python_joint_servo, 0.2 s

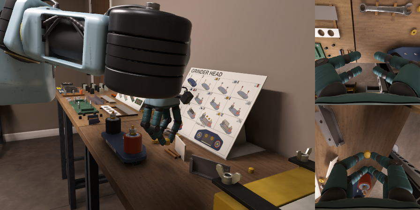R joints 70 71 -73 134 -97 93 48, 351 -230 123, 1 -1 -100, -97 -26 0, 10, tips 18 -13 131, 19 13 131, -19 8 129, -19 -6 129. L joints 106 66 -96 116 -81 94 -39, 423 260 206, 0 -1 -100, 2 -100 1, 24, tips 19 20 109, 19 -20 109, -19 -19 109, -19 20 109. Torso joints 736. Base. Camera 62 -745 334, 46 86 -21, 88 -47 3
right.servo_j([1.218, 1.231, -1.276, 2.345, -1.690, 1.625, 0.833])
right.gripper.move(0.010)
right.move_thumb(0.018, -0.013, 0.131)
right.move_index(0.019, 0.013, 0.131)
right.move_middle(-0.019, 0.008, 0.129)
right.move_ring(-0.019, -0.006, 0.129)
left.servo_j([1.846, 1.150, -1.681, 2.018, -1.407, 1.644, -0.686])
left.gripper.move(0.024)
left.move_thumb(0.019, 0.020, 0.109)
left.move_index(0.019, -0.020, 0.109)
left.move_middle(-0.019, -0.019, 0.109)
left.move_ring(-0.019, 0.020, 0.109)
torso.move(0.736)
base.move(0.000, 0.000, 0.000)

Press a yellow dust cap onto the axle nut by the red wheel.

right.servo_j([1.295, 1.001, -1.239, 2.361, -1.609, 1.740, 0.957])
right.gripper.move(0.000)
right.move_thumb(0.018, -0.005, 0.128)
right.move_index(0.019, 0.000, 0.125)
right.move_middle(-0.019, 0.002, 0.126)
right.move_ring(-0.019, 0.000, 0.126)
left.servo_j([1.846, 1.151, -1.681, 2.018, -1.406, 1.643, -0.687])
left.move_ring(-0.019, 0.019, 0.109)
